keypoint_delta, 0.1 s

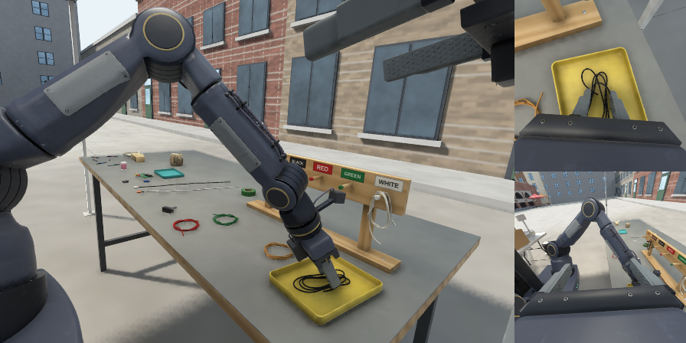R 86 -47 234, -64 24 73, 76 1 65, 110. L 165 326 501, 48 87 13, 26 0 -97, 35. Camera 1152, 1 22 97, 100 -5 0

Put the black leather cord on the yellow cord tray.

R500500500500500500500500500 L500500500
